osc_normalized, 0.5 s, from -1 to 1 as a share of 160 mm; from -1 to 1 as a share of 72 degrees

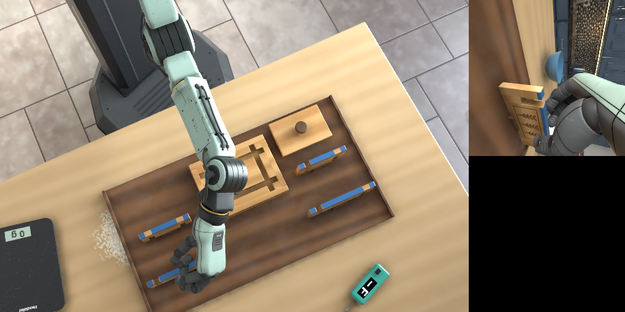R 646 -428 76, -29 -71 -64, 92 -38 0, 25, tips 19 32 148, 31 77 150, 8 75 150, -13 48 80. Base. Camera 783 -400 1315, -18 19 -96, 72 69 0

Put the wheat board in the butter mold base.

[-0.001, 0.000, -0.056, 0.000, 0.000, 0.000, 0.82, -0.002, 0.028, 0.000, 0.000, -0.040, 0.001, 0.000, -0.050, 0.001, 0.000, 0.000, 0.000, 0.000, 0.000, 0.000]
